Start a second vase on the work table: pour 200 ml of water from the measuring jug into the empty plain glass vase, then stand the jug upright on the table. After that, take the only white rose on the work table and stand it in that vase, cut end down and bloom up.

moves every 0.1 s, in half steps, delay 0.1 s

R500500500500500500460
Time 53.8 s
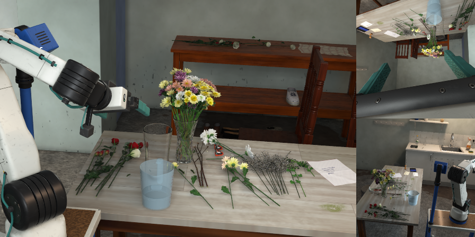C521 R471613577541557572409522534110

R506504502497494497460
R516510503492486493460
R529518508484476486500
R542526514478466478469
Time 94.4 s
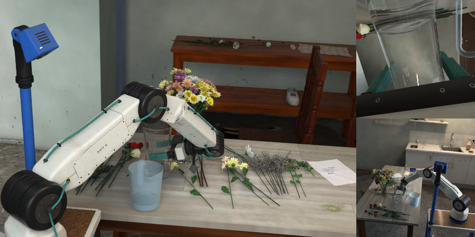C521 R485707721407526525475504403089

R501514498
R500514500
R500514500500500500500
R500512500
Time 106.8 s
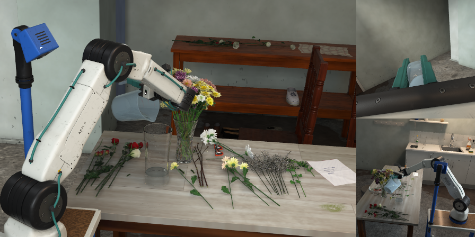C521 R463642739420490559560500580022

R506492494504498506500
R506494496503500505500
hold
R498496499502500501500
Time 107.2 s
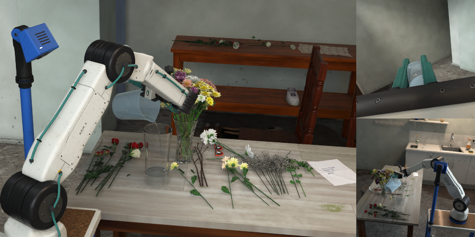C521 R464641739420486559559500580022

hold
hold
hold
hold
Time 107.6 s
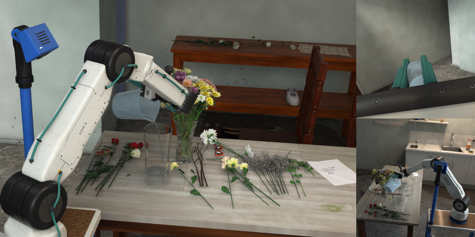C521 R464641739420486559559500581022

hold
R495502503497500497500
R492506506494500494500
R486512510493500489500
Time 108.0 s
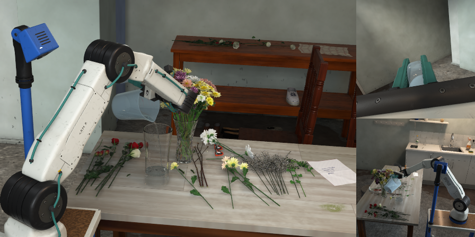C521 R463641739420489559559500581022

R481518513490500484500
R480518515489500484500
R481518513488500485500
R484516511490500486500
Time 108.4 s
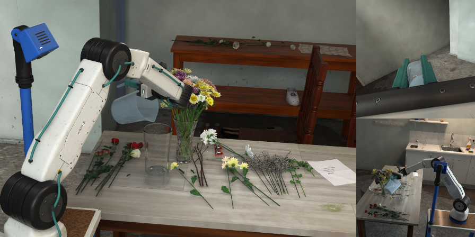C521 R460645742419502559559500581022

R487510508493500489500
R492506504494500492500
R495504503
R497500501499500497500
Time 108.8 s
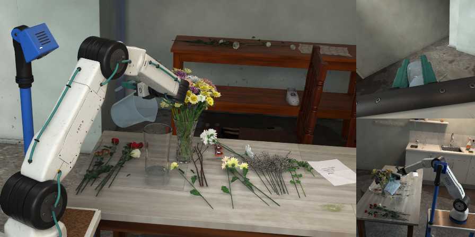C521 R457648744420512559559500581022

hold
hold
hold
hold
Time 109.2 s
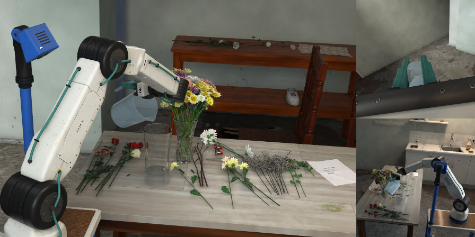C521 R457648744420512559559500581022

hold
hold
hold
hold
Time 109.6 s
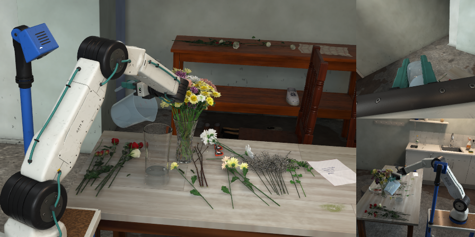C521 R457648744420512559559500581022

hold
hold
hold
R487504496495504496500
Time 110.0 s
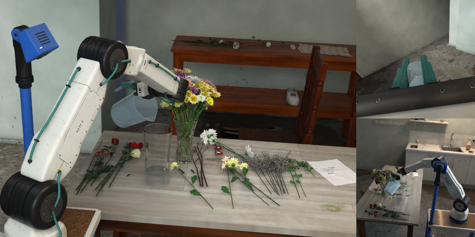C521 R457648744420512559559500581022

R472510491489508488500
R454514485483512482500
R442522479477514475500
R432530471470518471500
